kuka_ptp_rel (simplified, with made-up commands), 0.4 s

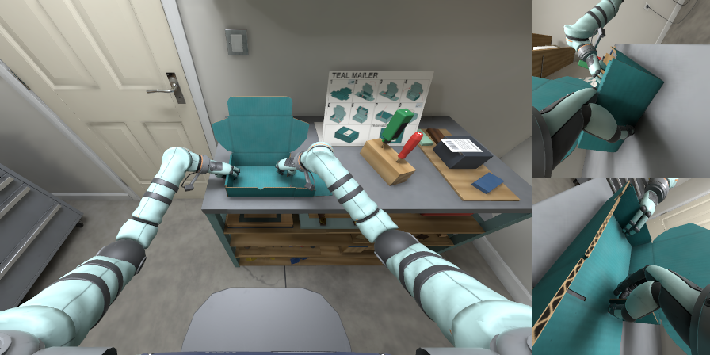R joints 40 20 -25 87 62 -77 -18, 560 -76 21, 34 -10 -94, 36 93 3, 16, tips 12 25 104, 18 53 105, 4 54 105. L joints 35 23 -10 80 96 -85 -55, 546 133 16, 34 -22 -92, -2 97 -24, 13, tips 12 -26 105, 18 -52 106, 3 -52 105. Torso joints 282. Base. Head 0 46. Camera 111 0 545, 63 0 -77, 0 -100 0

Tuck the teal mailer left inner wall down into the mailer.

R: PTP_REL {A1 -0.52, A2 0.20, A3 -0.03, A4 1.19, A5 -0.19, A6 -0.34, A7 0.56}
R: GRIP(16.0)
L: PTP_REL {A1 0.76, A2 1.47, A3 -0.35, A4 2.24, A5 2.16, A6 -1.85, A7 4.24}
L: GRIP(12.3)
